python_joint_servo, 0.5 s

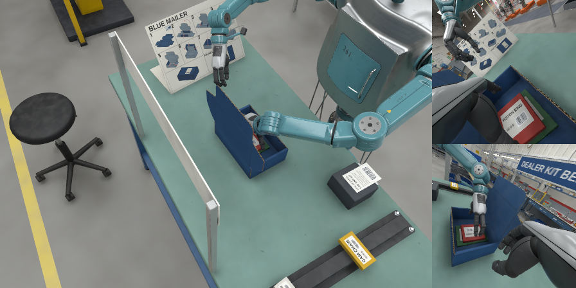R joints 63 56 -58 91 97 -57 -14, 522 -236 182, -12 25 -96, 75 66 8, 26, tips 15 26 125, 21 67 125, 4 67 125. L joints 77 12 -91 62 104 -50 -48, 521 -27 80, 0 -1 -100, -6 100 -1, 96, tips 15 25 116, 21 -117 119, 4 -120 117. Torso joints 353. Base. Camera 1007 574 1135, -27 -49 -83, -88 48 0
right.servo_j([1.104, 0.980, -1.019, 1.593, 1.692, -0.990, -0.241])
right.gripper.move(0.026)
right.move_thumb(0.015, 0.026, 0.125)
right.move_index(0.021, 0.067, 0.125)
right.move_middle(0.004, 0.067, 0.125)
left.servo_j([1.348, 0.207, -1.580, 1.077, 1.812, -0.865, -0.841])
left.gripper.move(0.096)
left.move_thumb(0.015, 0.025, 0.116)
left.move_index(0.021, -0.117, 0.119)
left.move_middle(0.004, -0.120, 0.117)
torso.move(0.353)
base.move(0.000, 0.000, 0.000)

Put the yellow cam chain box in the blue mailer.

right.servo_j([1.108, 0.981, -1.019, 1.595, 1.691, -0.994, -0.238])
right.gripper.move(0.025)
right.move_thumb(0.015, 0.027, 0.125)
left.servo_j([1.441, 0.628, -1.570, 1.532, 1.836, -0.928, -0.774])
left.move_thumb(0.016, 0.031, 0.112)
left.move_index(0.021, -0.124, 0.112)
left.move_middle(0.004, -0.125, 0.114)
torso.move(0.351)
